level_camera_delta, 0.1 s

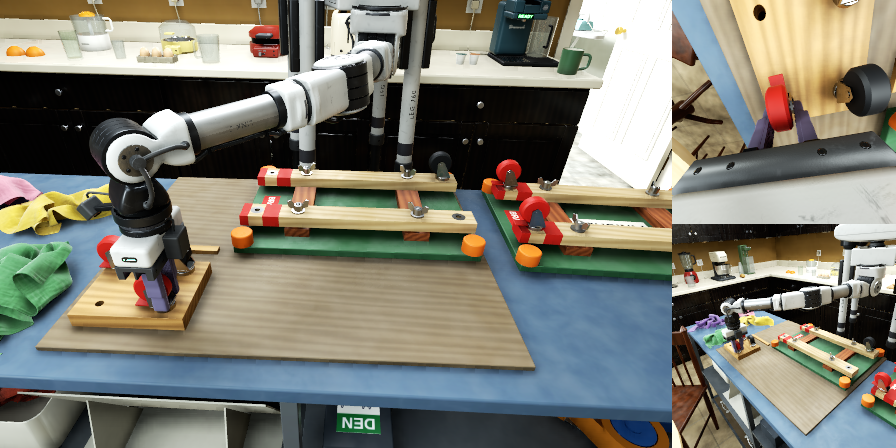R -243 406 440, -1 100 0, 4 0 100, 26. Base. Camera 1263, 1 54 84, 100 -2 0

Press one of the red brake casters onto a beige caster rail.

R500475500500500500474 B500500500
